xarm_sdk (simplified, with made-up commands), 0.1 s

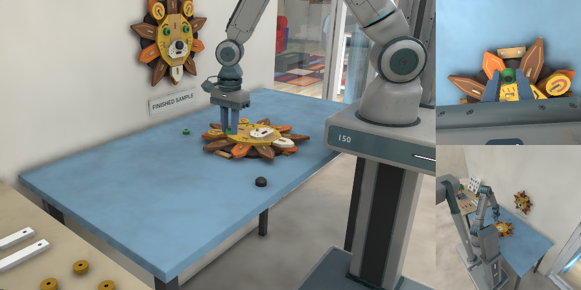R 280 -370 904, 1 0 -100, -2 -100 0, 24. Base. Camera 1110 276 1302, -71 -59 -39, -64 77 -1
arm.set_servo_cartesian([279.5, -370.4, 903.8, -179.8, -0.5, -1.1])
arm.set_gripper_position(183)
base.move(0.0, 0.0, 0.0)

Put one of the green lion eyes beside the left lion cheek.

arm.set_servo_cartesian([227.7, -393.9, 903.7, -179.8, -0.3, -1.1])
arm.set_gripper_position(5)
base.move(0.1, 0.0, 0.0)
